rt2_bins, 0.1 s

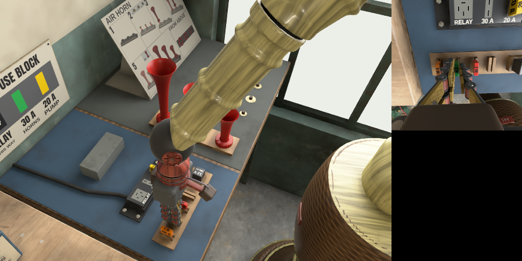R 526 137 44, 1 0 -100, -21 -98 0, 8. Base. Camera 413 492 762, 13 -66 -74, -97 -22 3

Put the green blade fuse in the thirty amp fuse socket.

0 128 128 137 128 128 128 255 128 128 128
